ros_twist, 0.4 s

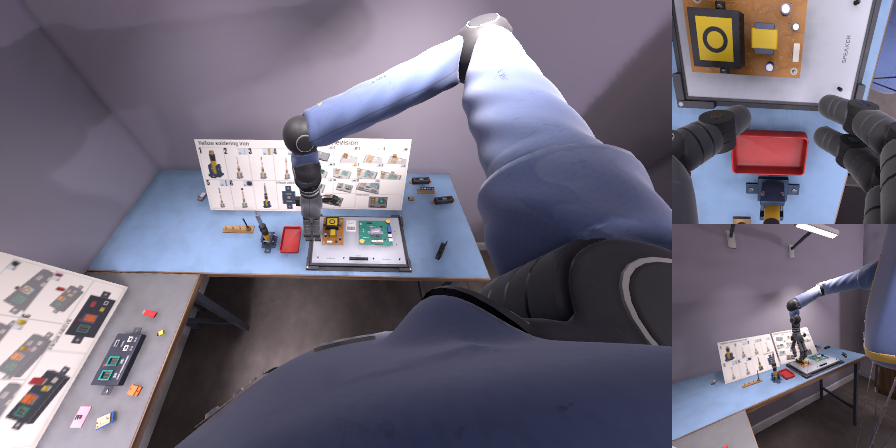R 586 -136 902, -3 1 -100, -92 39 3, 56, tips 0 -40 177, 15 38 178, -15 38 178. Base. Head -22 54. Camera 124 -34 1573, 54 -22 -81, -38 -93 0

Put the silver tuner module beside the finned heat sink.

twist: {linear: {x: -0.004, y: 0.001, z: 0.002}, angular: {x: 0.00, y: 0.00, z: 0.00}}
gripper: {position: 0.056}
thumb: {thumb_x: 0.000, thumb_y: 0.000, thumb_z: 0.000}
index: {index_x: 0.000, index_y: 0.000, index_z: 0.000}
middle: {middle_x: 0.000, middle_y: 0.000, middle_z: 0.000}
cmd_vel: {linear: {x: 0.029, y: 0.007}, angular: {z: 0.001}}
head: {pan: 0.00, tilt: 0.00}
